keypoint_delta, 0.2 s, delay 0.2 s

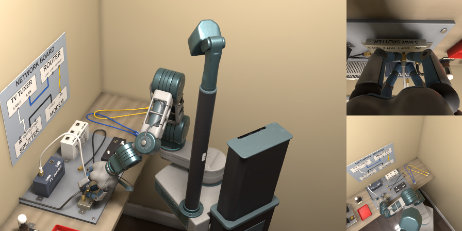R -219 1246 1166, -57 81 16, -74 -41 -53, 20, tips 0 -21 157, 20 0 157, 0 19 156, -19 0 157. Base. Camera 1312, 4 61 79, 100 -7 0

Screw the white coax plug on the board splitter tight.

R490499561494504405545501367t500500500i501500500m500501500r498500500 B500500500
